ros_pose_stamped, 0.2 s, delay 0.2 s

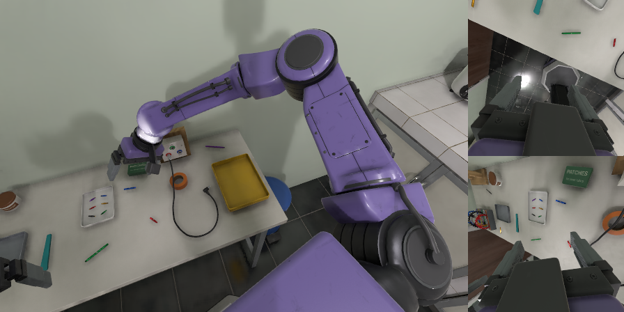R 568 -3 178, 19 53 -83, 7 -85 -53, 94. L 379 261 223, 0 0 -100, 0 -100 0, 94. Base. Head -34 52. Camera 112 -43 695, 51 -35 -78, -57 -82 0
right_pose: {position: {x: 0.5683, y: -0.0034, z: 0.1782}, orientation: {x: -0.955, y: -0.006, z: -0.101, w: 0.277}}
right_gripper: {position: 0.0940}
left_pose: {position: {x: 0.3786, y: 0.2608, z: 0.2231}, orientation: {x: 1.000, y: 0.000, z: 0.000, w: 0.000}}
left_gripper: {position: 0.0940}
base: {forward: 0.0000, left: 0.0000, turn_left: 0.000}
head: {pan: -0.601, tilt: 0.900}

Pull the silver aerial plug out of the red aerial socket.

right_pose: {position: {x: 0.5952, y: -0.0821, z: 0.1286}, orientation: {x: -0.988, y: 0.066, z: -0.123, w: 0.071}}
head: {pan: -0.598, tilt: 0.899}
